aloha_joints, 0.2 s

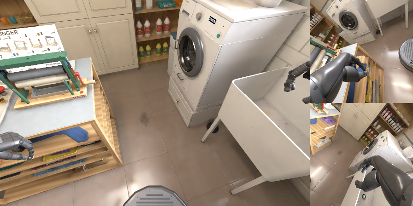R joints 96 98 -69 121 100 -76 5, 334 -397 1162, 0 0 -100, 94 34 0, 33, tips 15 23 125, 24 70 126, 6 71 126, -10 40 66, -21 39 60. L joints -29 43 47 108 84 -87 -54, 253 484 911, 0 0 -100, -76 65 0, 0, tips 20 -42 125, 22 -59 125, 6 -44 74, -10 -40 67, -22 -39 60. Torso joints 352. Base. Head 0 50. Camera 69 0 1439, 64 0 -77, 0 -100 0
[-0.502, 0.752, 0.826, 1.892, 1.467, -1.513, -0.949, 0.00, 0.020, -0.042, 0.125, 0.022, -0.059, 0.125, 0.006, -0.044, 0.074, -0.010, -0.040, 0.067, -0.022, -0.039, 0.060, 1.669, 1.710, -1.205, 2.115, 1.748, -1.321, 0.095, 0.34, 0.015, 0.023, 0.125, 0.024, 0.070, 0.126, 0.006, 0.071, 0.126, -0.010, 0.040, 0.066, -0.021, 0.039, 0.060, 0.352, 0.000, 0.000, 0.000, -0.001, 0.873]

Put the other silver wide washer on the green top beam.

[-0.501, 0.752, 0.825, 1.885, 1.468, -1.512, -0.953, 0.00, 0.021, -0.044, 0.124, 0.022, -0.056, 0.124, 0.007, -0.044, 0.073, -0.010, -0.040, 0.067, -0.021, -0.039, 0.059, 1.670, 1.708, -1.203, 2.118, 1.745, -1.323, 0.101, 0.35, 0.015, 0.023, 0.125, 0.024, 0.070, 0.126, 0.006, 0.071, 0.126, -0.010, 0.040, 0.066, -0.021, 0.039, 0.059, 0.352, 0.000, 0.005, -0.004, 0.000, 0.873]
